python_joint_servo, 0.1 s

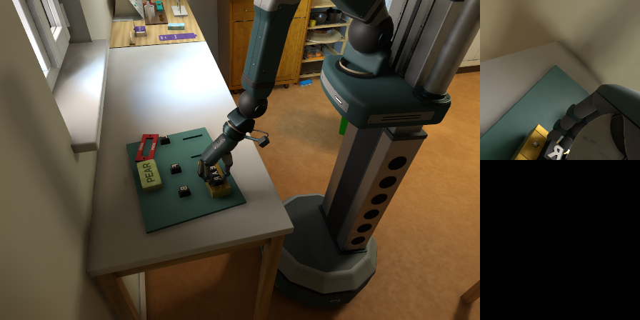R joints -21 45 125 -27 7, 503 189 852, -2 7 -100, 96 27 0, 19, tips 15 27 124, 21 62 126, 4 62 125. Torso joints 702. Camera 542 796 1479, -12 -73 -67, -99 14 3
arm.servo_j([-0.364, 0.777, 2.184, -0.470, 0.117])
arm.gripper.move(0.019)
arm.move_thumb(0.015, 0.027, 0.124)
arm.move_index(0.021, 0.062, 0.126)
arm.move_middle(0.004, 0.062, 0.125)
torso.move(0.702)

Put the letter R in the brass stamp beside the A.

arm.servo_j([-0.364, 0.777, 2.188, -0.472, 0.117])
arm.gripper.move(0.021)
arm.move_thumb(0.015, 0.025, 0.124)
arm.move_index(0.021, 0.064, 0.126)
arm.move_middle(0.004, 0.064, 0.125)
